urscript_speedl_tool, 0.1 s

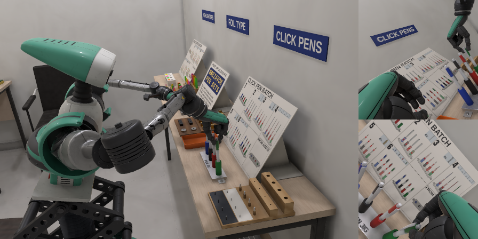R 92 494 936, 8 100 -3, 91 -6 40, 1, tips 16 35 124, 16 56 125, 6 45 63, -10 43 56, -22 42 51. L 8 507 1245, 51 74 -44, -63 67 39, 8, tips 15 -35 125, 21 -58 125, 4 -59 126, -12 -59 122, -28 -61 110. Base. Camera 1446, -3 40 92, 100 8 0

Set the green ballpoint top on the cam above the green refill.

speedl(in_tool([0.008, -0.002, 0.024, 0.00, 0.00, 0.00]), a=5) # right
rq_move(255) # right
set_thumb([0.000, 0.000, 0.000]) # right
set_index([0.000, 0.000, 0.000]) # right
set_middle([0.000, 0.000, 0.000]) # right
set_ring([0.000, 0.000, 0.000]) # right
set_little([0.000, 0.000, 0.000]) # right
speedl(in_tool([0.000, 0.000, 0.000, 0.00, 0.00, 0.00]), a=5) # left
rq_move(233) # left
set_thumb([0.000, 0.000, 0.000]) # left
set_index([0.000, 0.000, 0.000]) # left
set_middle([0.000, 0.000, 0.000]) # left
set_ring([0.000, 0.000, 0.000]) # left
set_little([0.000, 0.000, 0.000]) # left
set_base([0.000, 0.000, 0.00])
